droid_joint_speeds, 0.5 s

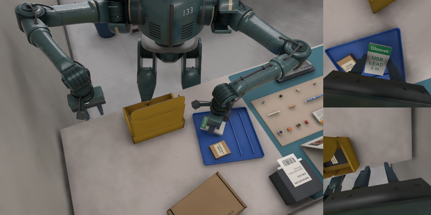R joints 121 55 -118 103 -74 84 23, 455 -281 142, 1 0 -100, 35 -94 0, 40. L joints 89 43 -94 105 88 -86 -48, 446 171 48, 0 0 -100, -94 35 0, 57. Torso joints 307. Base. Camera 864 -18 865, -52 -2 -86, -2 100 -1

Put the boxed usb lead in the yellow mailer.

[0.00, 0.00, 0.00, 0.00, 0.00, 0.00, 0.00, 0.64, 0.22, 0.04, 0.12, 0.54, 0.24, -0.16, 1.21, 0.51, 0.001, 0.000, 0.000, 0.000]
